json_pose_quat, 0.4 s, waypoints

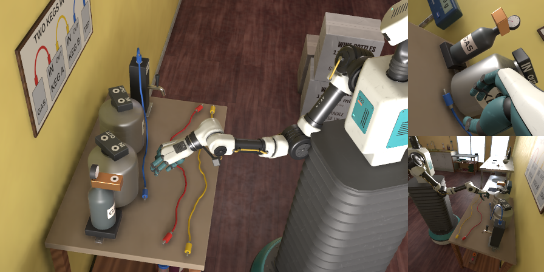R 637 -208 868, 39 -22 -89, 90 31 31, 37, tips 15 21 125, 24 73 126, 7 73 125, -10 40 66, -22 39 60. Base. Camera 918 954 2163, -25 -68 -69, -96 28 7
{"arm": {"position": [0.637, -0.208, 0.868], "rotation": [0.228, 0.589, 0.775, 0.028], "gripper": 0.037, "thumb": [0.015, 0.021, 0.125], "index": [0.024, 0.073, 0.126], "middle": [0.007, 0.073, 0.125], "ring": [-0.010, 0.040, 0.066], "little": [-0.022, 0.039, 0.060]}, "base": [0.000, 0.000, 0.000]}

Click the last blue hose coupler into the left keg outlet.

{"arm": {"position": [0.673, -0.181, 0.830], "rotation": [0.238, 0.525, 0.816, -0.048]}}
